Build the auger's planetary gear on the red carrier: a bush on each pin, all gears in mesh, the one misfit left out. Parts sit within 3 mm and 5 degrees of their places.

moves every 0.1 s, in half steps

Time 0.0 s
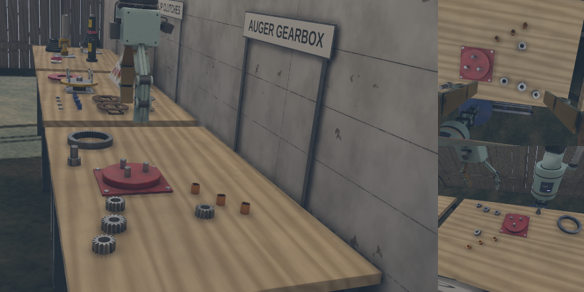C517 R455571533500600500533500406176e369410559

hold
R500506500
R500520500e500518500
R500536500e500536500
R500544500e500546500
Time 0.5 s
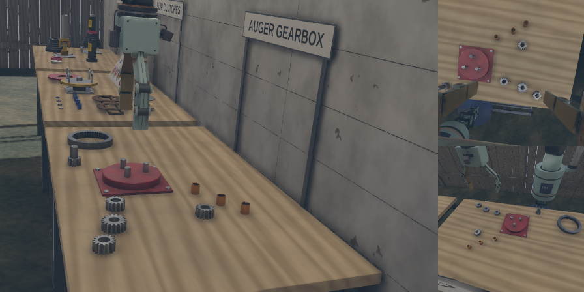C517 R455577533500600500533500406176e369414559

R502538500e496542501
R500526500e496530501
hold
hold
hold
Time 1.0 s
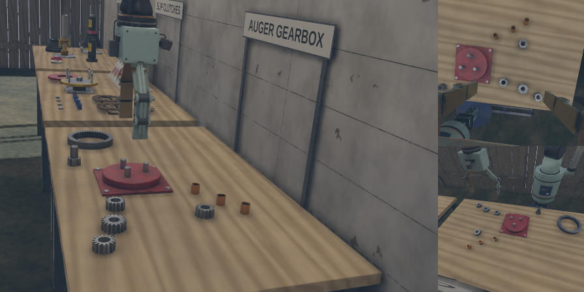C517 R455581533500600500533500406176e368420559

hold
hold
R516514517500500500460
R534532536500500500460
R553550554500500500460
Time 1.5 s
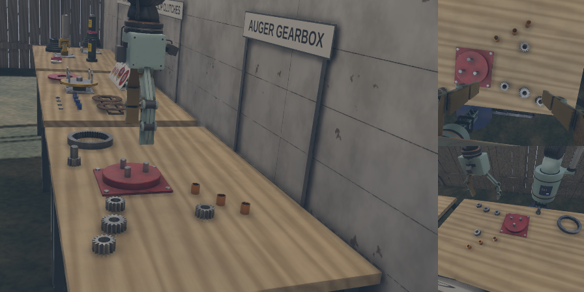C517 R458584537500600500533500406169e372422561

R559558563500500500460
R564562570500500498460
R564564570500500498460
R564560570502500498460
R566562570502500498460
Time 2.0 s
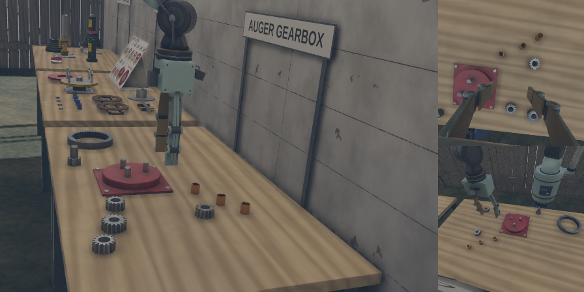C517 R474600555499600499533500406097e390435569

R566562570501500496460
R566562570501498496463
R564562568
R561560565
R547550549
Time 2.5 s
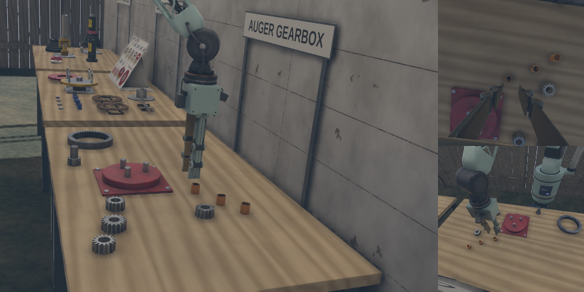C517 R493618574498600499534500406046e406451579

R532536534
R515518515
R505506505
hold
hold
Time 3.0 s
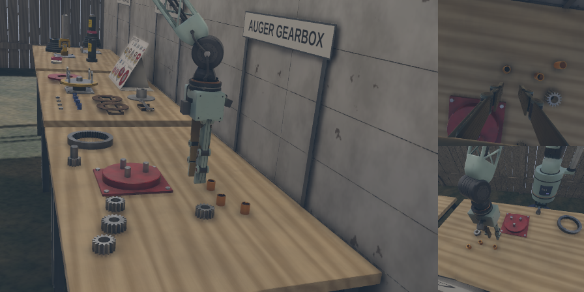C517 R496621577500600500534500406046e410456581

hold
R510500510
R525502523
R540504536
R548506541
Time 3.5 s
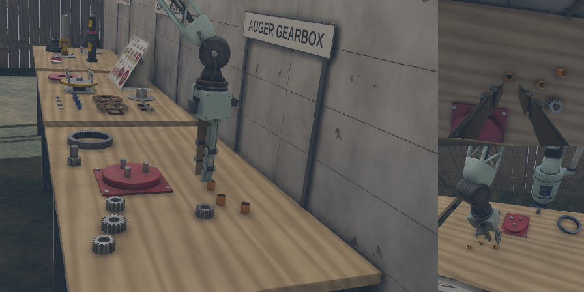C517 R502621583500600500534500406046e412459583

R540522532
R527534521
R512538510
R503528503
R500516500
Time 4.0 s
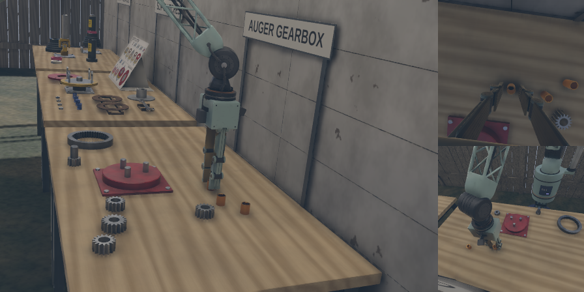C517 R507629587499600500534500406046e418467587

R500506498
hold
hold
R500500500500500500460
R500500500500500500460
R500500500500500500460
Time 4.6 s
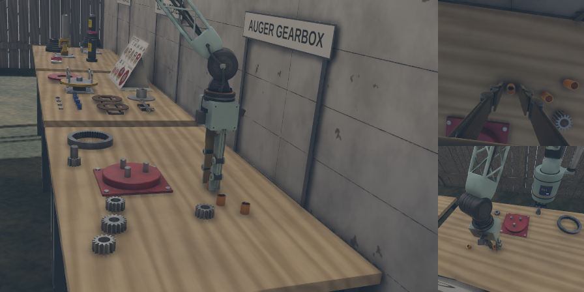C517 R507629587500600500534500406045e418467586

hold
R500500500500500500464
hold
R496498501
R482486502
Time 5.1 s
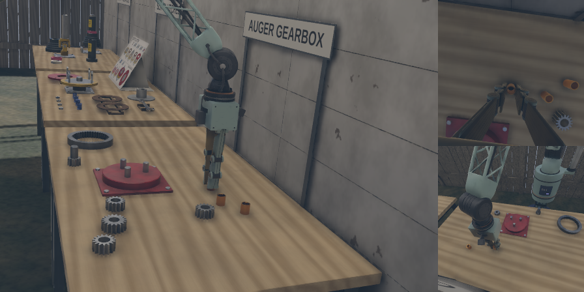C517 R506629587500600500534500406024e418467586

R462470504
R434458508
R412454511
R401454513
R398454512
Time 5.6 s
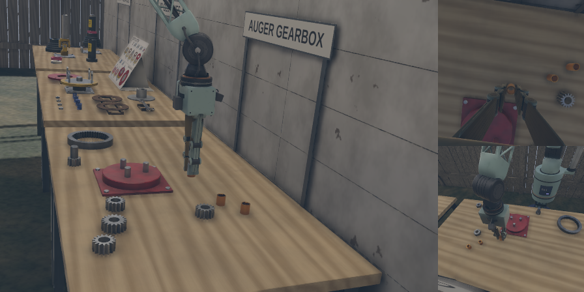C517 R488619589503600500534499406024e405449588

R398456512
R398456512
R401464513
R406476512
R434502508
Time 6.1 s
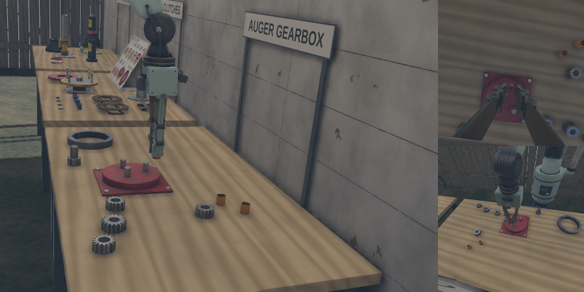C517 R462610592503600500534499406024e387432590

R464522504
R488524503
R498508500
hold
hold
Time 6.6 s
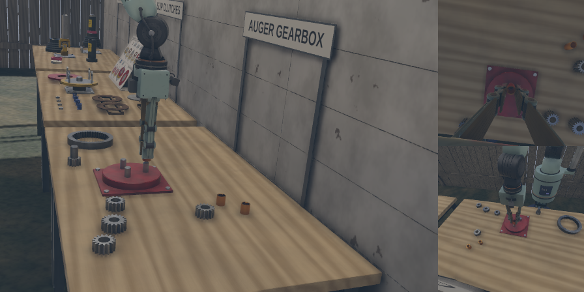C517 R457613592500600500534500406024e388432590

hold
R500504500
R500506500
R500510500
R498510500
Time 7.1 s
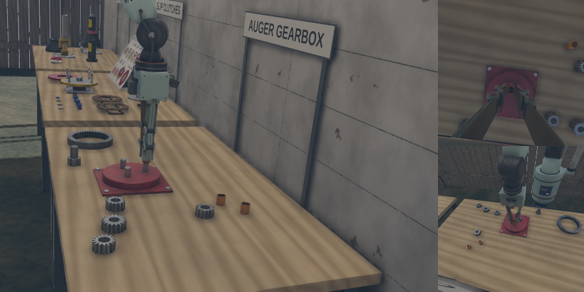C517 R457614592500600500534500406024e389433590

R500512500
R500510500
R502510500
R500512500
R500512500
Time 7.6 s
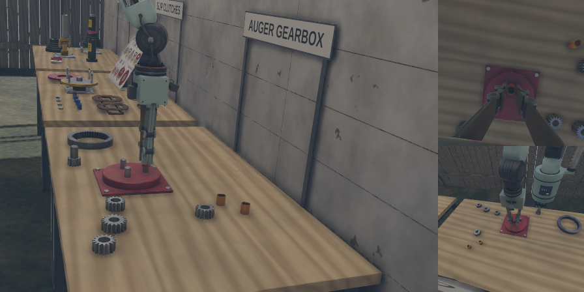C517 R457617592500600500534500406024e391435590

R500512500
R500510500
R500512500
R500512500
R500512500
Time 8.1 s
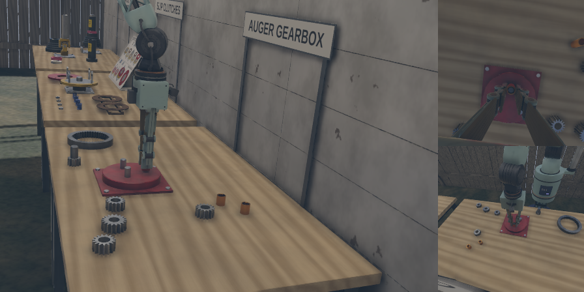C517 R457621592500600500534500406024e393437590

R500510500
R500508500
hold
R500504500
hold
hold
R500500500
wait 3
R500500500500500500522
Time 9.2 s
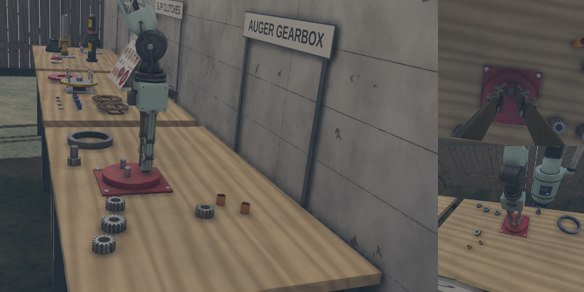C517 R457622592500600500534500406024e394438590

hold
hold
hold
hold
hold
R500490500
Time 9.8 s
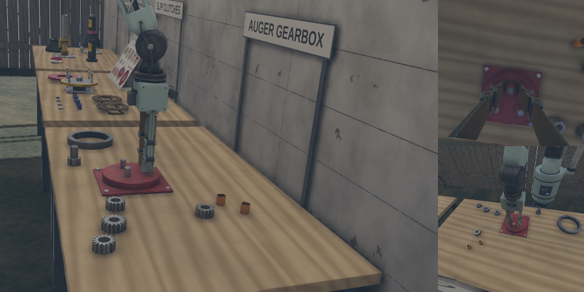C517 R457622592500600500534500406046e394438590

R502466500
R516450490
R551454471
R582476454
R597500447
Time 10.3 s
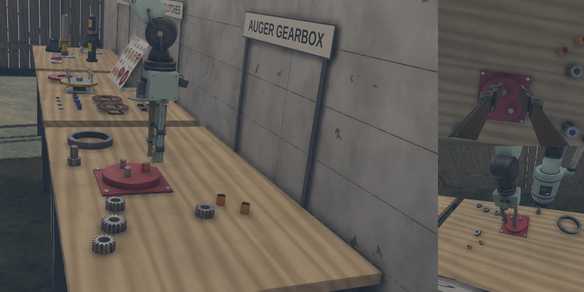C517 R467612587500600500534500406046e392436587

R600514444
R602522443
R602522441
R600522442
R600522444
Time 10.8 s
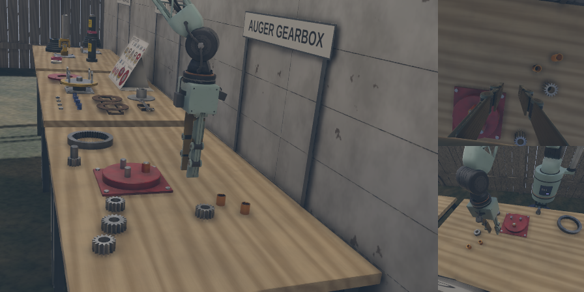C517 R490616574498600501534501406046e407453578

R599520444
R590522450
R569520461
R546518474
R520510490
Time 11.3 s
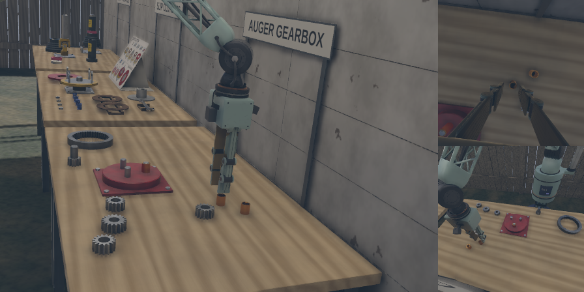C517 R513621561498600501534501406046e418469571

hold
R500500500
hold
hold
R502518500
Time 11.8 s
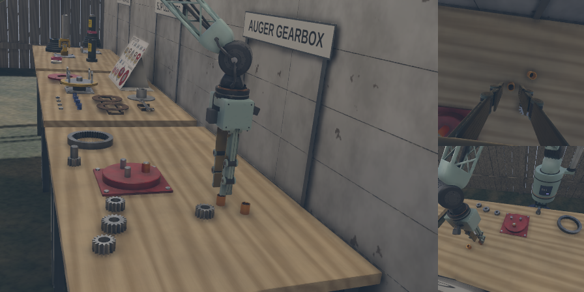C517 R514621561500600500534500406046e418468571

R502536500
R502542500
R498532500
R500518500
hold
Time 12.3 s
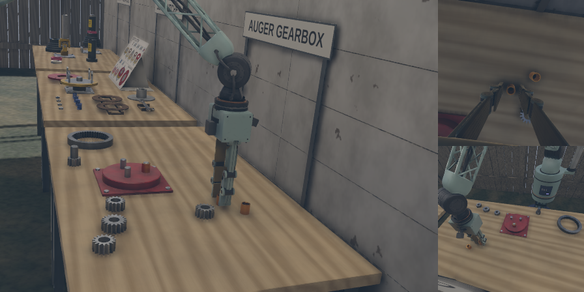C517 R514630560500600500534500406046e421473571

hold
hold
R500500500500500500460
R500500500500500500460
R500500500500500500460
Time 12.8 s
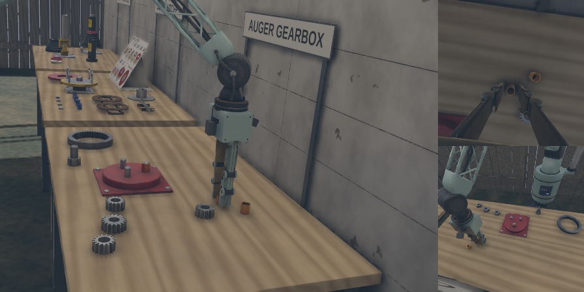C517 R514629560500600500534500406036e421473571

R500500500500500500460
R500500500500502500471
hold
R496498501500500500500
R483488506
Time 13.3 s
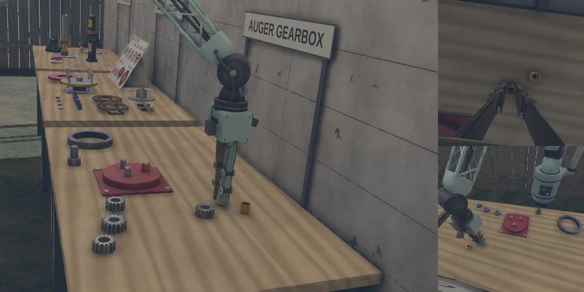C517 R513629561500600500533500406024e421473571

R463476510
R436468518
R415470524
R405470526
R403470527
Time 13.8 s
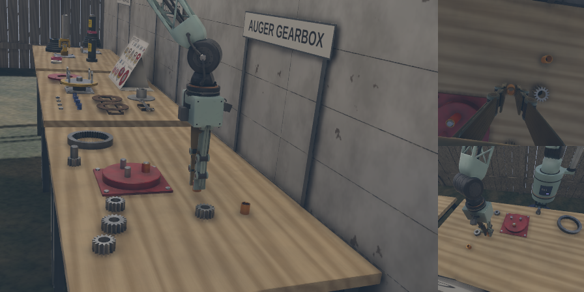C517 R494622566503600499533499406024e410456574

R403472527
R402472527
R403472525
R401470525
R403472527
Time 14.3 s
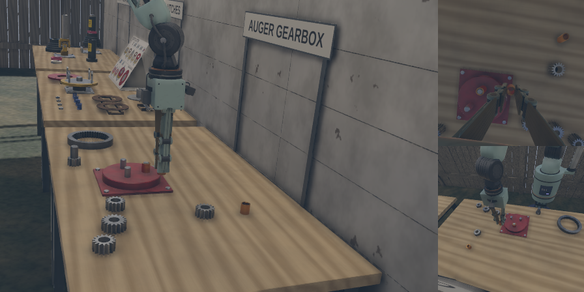C517 R471615572503600500533499406024e394439578

R403472527
R407478526
R415488524
R438504517
R463518510
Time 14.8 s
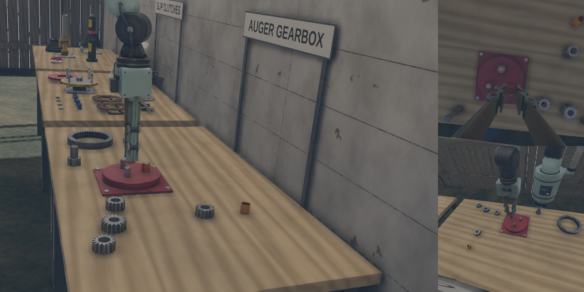C517 R447611579502600499533499406024e382427582

R486516503
R498508500
R500500500
hold
hold
R500502500
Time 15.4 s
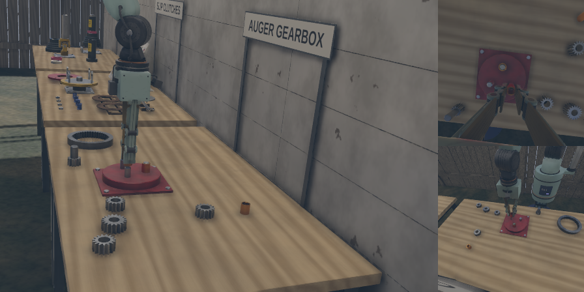C517 R446613579500600500533500406024e383428582

R500506500
R500510500
R500510500
R500510500
R500510500
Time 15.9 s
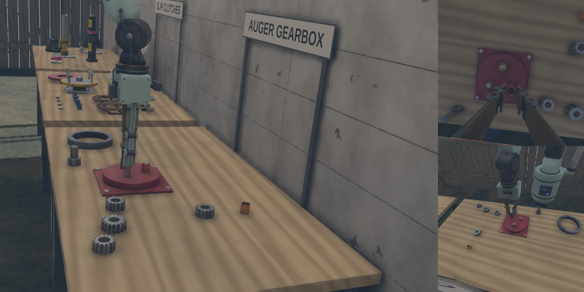C517 R446615579500600500533500406024e385430582

R500512500
R500512500
R500512500
R500512500
R500512500
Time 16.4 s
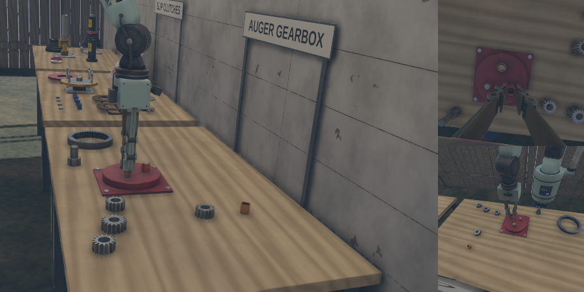C517 R446618579500600500533500406024e387432581

R500510500
R500512500
R500512500
R500510500
R500506500
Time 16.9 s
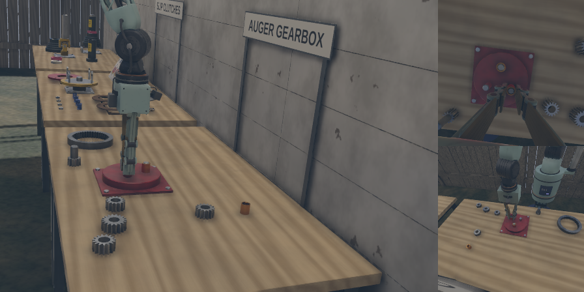C517 R446621579500600500533500406024e389434581

R500506500
hold
hold
R500500500
hold
hold
hold
R500500500500500500522
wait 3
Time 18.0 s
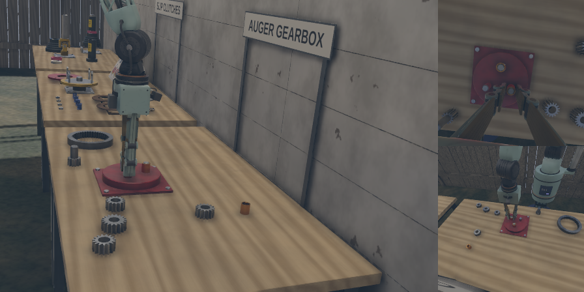C517 R446622579500600500533500406037e390434581

hold
hold
R500490500
R502466500
R517448494
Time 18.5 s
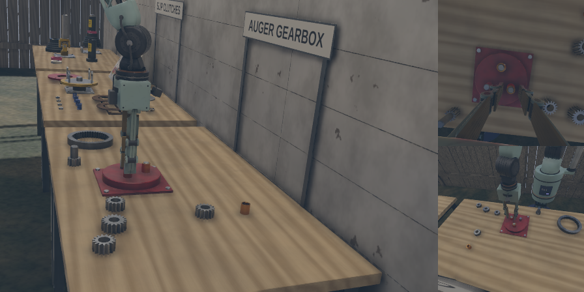C517 R447617579500600500533500406046e388432581

R552450483
R586470469
R603494464
R610510460
R612518462
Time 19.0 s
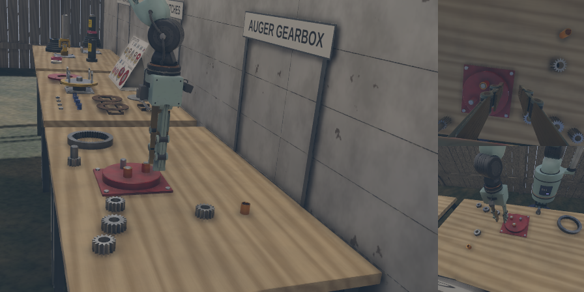C517 R470613571499600500533501406046e393437577

R610516460
R610516460
R610516460
R611516462
R611516462
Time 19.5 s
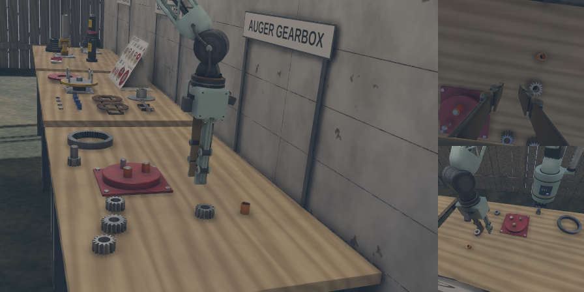C517 R496616562498600501533501406046e408455571

R610516460
R610518460
R607518463
R595518467
R574518474
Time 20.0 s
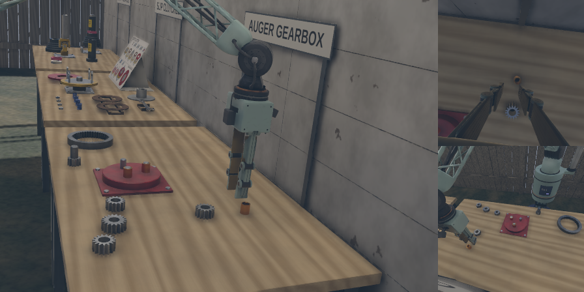C517 R525620552497600501533501406046e423478566

R549516481
R525510491
hold
R500500500
hold
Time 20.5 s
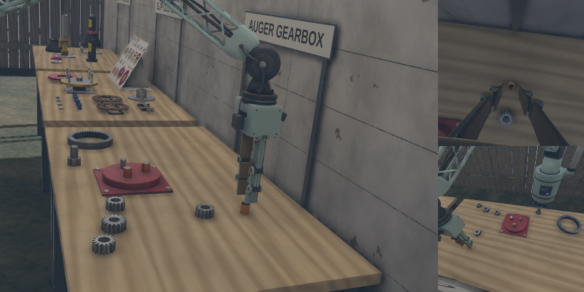C517 R530621550500600500533500406046e426484565

R500508500
R502526500
R500538500
R500540500
R500526500
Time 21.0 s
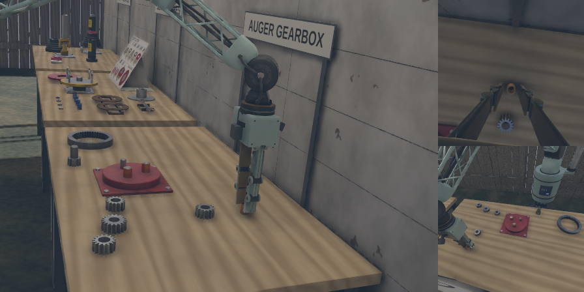C517 R530628550500600500533500406046e427487565

R502514500
hold
hold
R498500500500500500460
R500500500500500500460
R500500500500500500460
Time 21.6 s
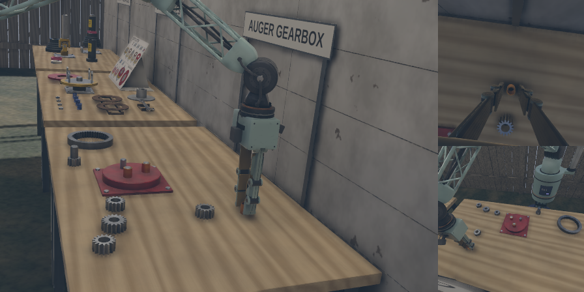C517 R530629550500600500533500406037e428488565

R500500500500500500460
R500500500500500500470
hold
R498500500
R482494510
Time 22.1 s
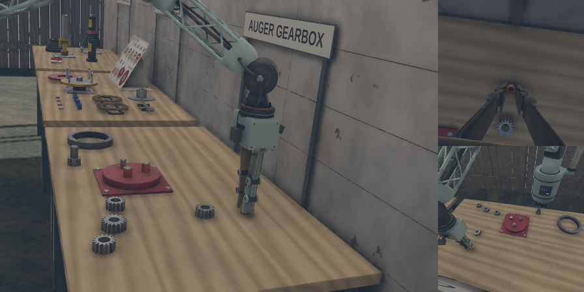C517 R530629550500600500533500406024e428488565

R459488521
R434478535
R413472543
R402470550
R399468552
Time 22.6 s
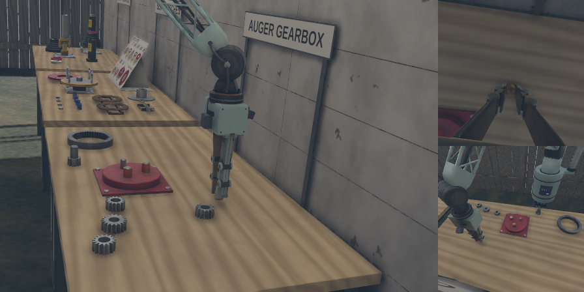C517 R509624560503600499533498406024e417467570

R400470550
R400470550
R400472550
R400470550
R402470550
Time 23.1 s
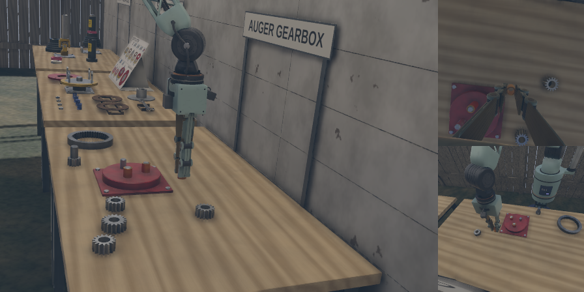C517 R483616574503600499533498406024e402447578

R403470551
R403472552
R401472552
R400472550
R402472550
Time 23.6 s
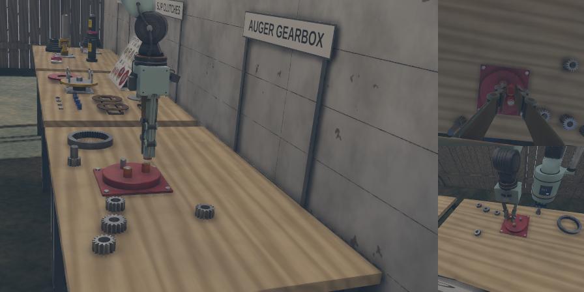C517 R456609587502600499533498406024e386430586

R404484549
R412500546
R437522532
R470536515
R495532503
